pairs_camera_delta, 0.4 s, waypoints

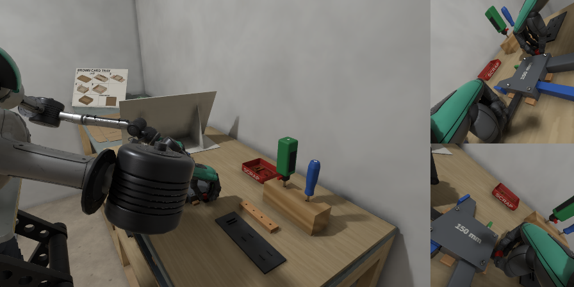R -34 161 783, 6 90 44, 84 -28 46, 8, tips 16 36 124, 20 61 126, 5 58 123, -13 56 122, -28 57 110. L -133 98 936, 26 89 36, -96 20 20, 0, tips 21 -44 80, 17 -48 125, 7 -43 74, -10 -40 66, -23 -38 59. Base. Camera 508, 0 -92 -40

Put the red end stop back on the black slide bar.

R: position x=-1 y=+5 z=+2 rotation rx=-0.2 ry=+0.0 rz=+0.1 grip=-8 thumb thumb_x=+4 thumb_y=+16 thumb_z=-5 index index_x=+0 index_y=-17 index_z=-7 middle middle_x=+0 middle_y=+0 middle_z=+0 ring ring_x=+0 ring_y=+0 ring_z=+0 little little_x=+0 little_y=+0 little_z=+0 | L: position x=+1 y=+1 z=+0 rotation rx=+0.0 ry=+0.0 rz=+0.1 thumb thumb_x=+0 thumb_y=+0 thumb_z=+1 index index_x=-1 index_y=+0 index_z=+0 middle middle_x=+0 middle_y=+0 middle_z=+0 ring ring_x=+0 ring_y=+0 ring_z=+0 little little_x=+0 little_y=+0 little_z=+0 | base forward=+0 left=+0 turn_left=+0.0
